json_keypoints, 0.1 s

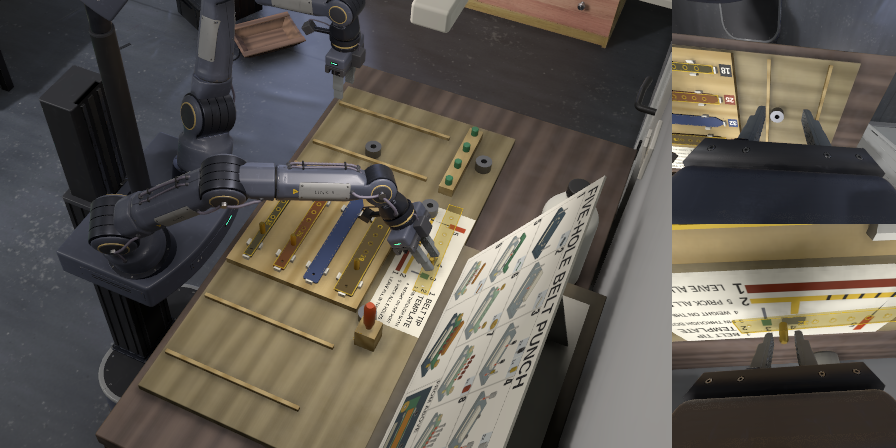R 725 18 53, 57 3 -82, -5 100 0, 30. L 386 302 194, 0 0 -100, 0 100 0, 52. Base. Camera 1013 -1100 1524, -27 58 -77, 91 42 1
{"right": {"points": [656.5, 13.8, 152.2, 725.9, -7.3, 53.5, 723.2, 42.5, 53.5]}, "left": {"points": [385.9, 302.2, 314.1, 386.2, 337.8, 194.0, 386.0, 265.8, 194.2]}, "base": [0.0, 0.0, 0.000]}

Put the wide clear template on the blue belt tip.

{"right": {"points": [656.7, 13.4, 142.4, 726.0, -8.1, 43.6, 723.4, 41.8, 43.5]}, "left": {"points": [386.0, 302.3, 314.0, 386.3, 338.0, 193.9, 386.1, 266.0, 194.1]}, "base": [-0.2, 0.2, 0.000]}
